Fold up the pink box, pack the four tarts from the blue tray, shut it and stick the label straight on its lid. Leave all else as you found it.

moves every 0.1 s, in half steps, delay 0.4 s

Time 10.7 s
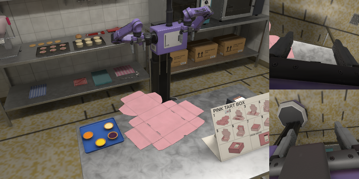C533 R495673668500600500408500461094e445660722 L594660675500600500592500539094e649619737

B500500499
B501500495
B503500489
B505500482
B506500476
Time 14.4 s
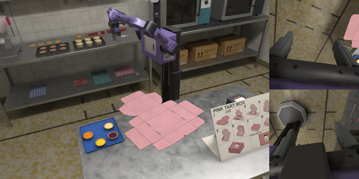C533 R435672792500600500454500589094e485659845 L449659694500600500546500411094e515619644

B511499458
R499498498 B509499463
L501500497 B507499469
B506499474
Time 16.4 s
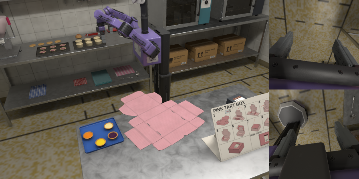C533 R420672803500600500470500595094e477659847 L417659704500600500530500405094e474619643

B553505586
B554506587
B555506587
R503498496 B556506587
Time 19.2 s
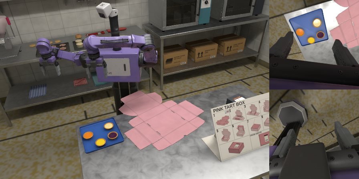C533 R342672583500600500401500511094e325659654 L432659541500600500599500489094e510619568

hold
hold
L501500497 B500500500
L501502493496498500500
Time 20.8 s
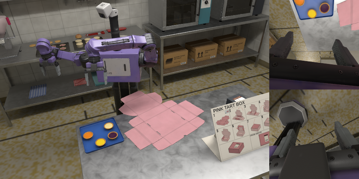C533 R342672583500600500401500511094e325659653 L433660518500593462600502504094e511618569

L460430421429526527500e517490512
L450436446436538528500e519490511
L441450473446548526500e521490512
L437468499457558521500e525490510
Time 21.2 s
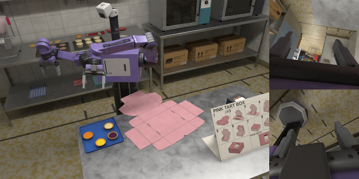C533 R342672583500600500401500511094e325659653 L432653497493568427599516505094e513617570

L442486519469566515500e532494507
L455504535481572507500e542498504
L470530550495574498500e549502501
L491560564507574486500e551506500
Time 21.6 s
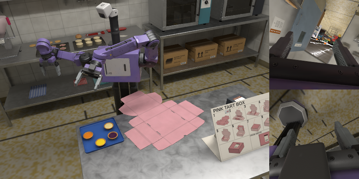C533 R342672583500600500401500511094e325659653 L424642486469533411593528478094e516615572

L515586573517570474500
L552584562520562468500e572520497
L589572542519556466500e588532494
L624566523516548464500e599542493
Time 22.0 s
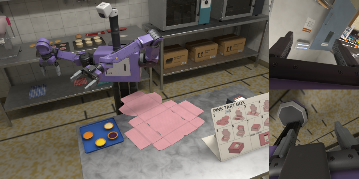C533 R342672583500600500401500511094e325659653 L415641490435518426575528440094e522614573

L650576513516540459500e602550496
L669590506515532453500e600554501
L685602503515524448500e594558506
L695608500516516446500e587560512
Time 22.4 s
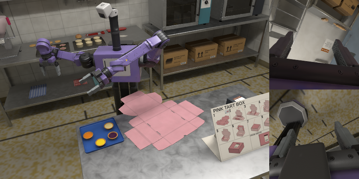C533 R342672583500600500401500511094e325659653 L424655501416538461549524416094e538619573

L704610500517508443500e580560515
L710610500518504440500e573558518
L711606502517498439500e565556520
L708600505516494441500e558554524
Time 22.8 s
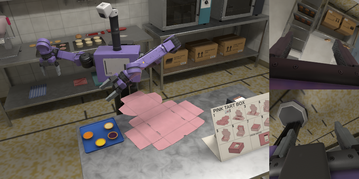C533 R342672583500600500401500511094e325659653 L452670503424561480539520410094e554628574

L699590509515492444500e550550525
L688580513514490447500e542546524
L674568517514490449500e537542522
L659558517513490454500e532538520
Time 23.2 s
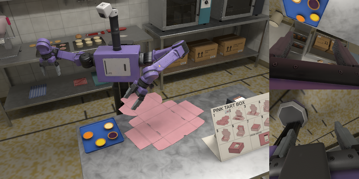C533 R342672583500600500401500511094e325659653 L483687503444582488542516411094e564636576

L639548518512490459500e526534518
L617538518510490464500e519524517
L594528517508492470500e516520515
L573520514507494477500e512516512
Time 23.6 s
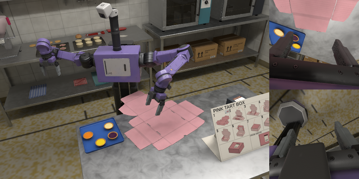C533 R342672583500600500401500511094e325659653 L515701505472596493551509414094e573645581

L549514510504496485500
L527508505
hold
hold
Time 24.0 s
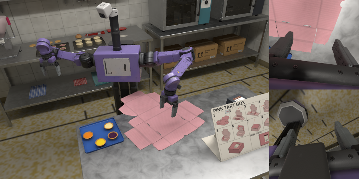C533 R343672583500600500401500511094e325659653 L537708508493600498557502418094e577650584

hold
R525510492497496499460 L504504498502500499460
R552522484495490498460 L506508495502500499460
R585534475491484495465 L511512490500500500460
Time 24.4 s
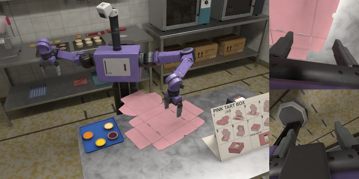C533 R342672583500600500401500511094e325659653 L543710509500600500558500419094e578652586

R606542467488480494500 L514516487500498500460
R621548465488478494500 L514516487500498500461
R624550463488476493500 L514518487
R626550462488476493500 L514518487
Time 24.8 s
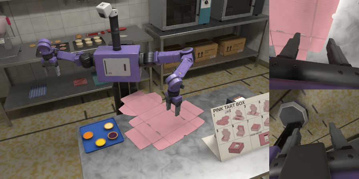C533 R346674582501600499400501509055e324661652 L543710509500600500558500419054e578651585

R626550462488476493500 L514518487
R626550462486476493500 L514518487
R627550464486476493500 L514518487
R627550464487476491500e511508397 L514520487
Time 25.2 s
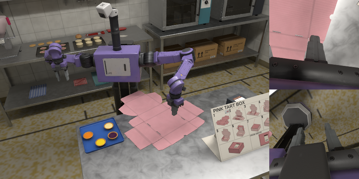C533 R365682576504600493400503496050e322665643 L546713507500600500559500419000e577652584

R627550464487476491500 L514518487
R626550462487476491500 L512520488
R626550462485476492500 L512520488
R626550462485476492500e553534378 L512520488e496502495
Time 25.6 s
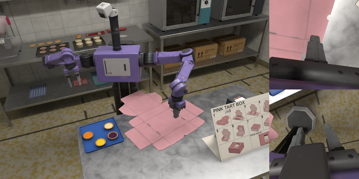C533 R386690570508599487402506482050e321667627 L548716504500600501559500419000e577652583

R627550464487478491500e563542381 L512520488e496508491
R627550464488478493500e573550388 L512520488e496510491
R627550464488476493500e582552397 L512520488
R626552462485476492500e586554410 L510522489
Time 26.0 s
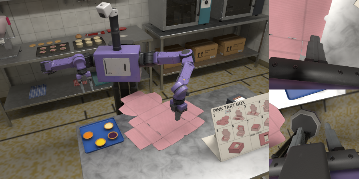C533 R408699563514597481406508468050e326669606 L550719502500600500559500419000e576653581

R626552462485476492500e589558422 L510520489
R626552462485478492500e594562433 L508520489
R626550462488478493500e599562442 L510520489
R627550464488478493500e599560453 L508522489
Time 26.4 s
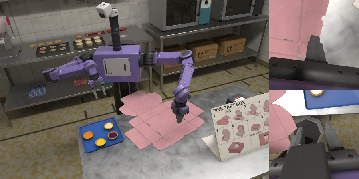C533 R429708557521595477411508455050e338676586 L552723500500600501559500419000e575654579

R626550462487476491500e594556464 L508522489
R624552463485476492500e598554473 L508522489
R624552463485476492500e595552481 L508522489
R624552463486478493500e598548487 L508522489
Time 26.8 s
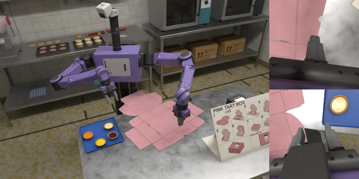C533 R451717551528592473419508442050e354686574 L554727498500600500559500419000e574655578

R624552463488478493500e596542492 L508522489
R624552463488478493500e596536497 L508522489
R623552461487476491500e597532503 L508522489
R622554462485476492500e595530508 L508522489
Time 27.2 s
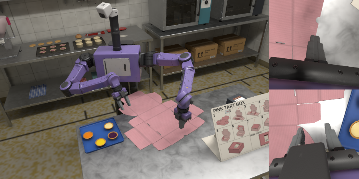C533 R472725544535589471428506431050e371694568 L555731496500600501559500419000e573657576

R612558465485478492500e589524511 L508522489
R581558475488484494500e566522513 L506524490
R546554485494492496500e539520512 L506522490
R517544494 L505524491
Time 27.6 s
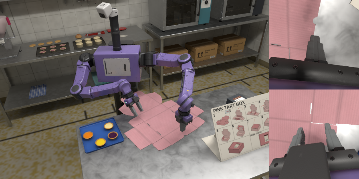C533 R496735537543585470440503420050e393702567 L557735494500600500559500419000e571658573

R504536498 L504522494
R500526500 L502524495
R500520500 L504526494
R500514500 L503526496
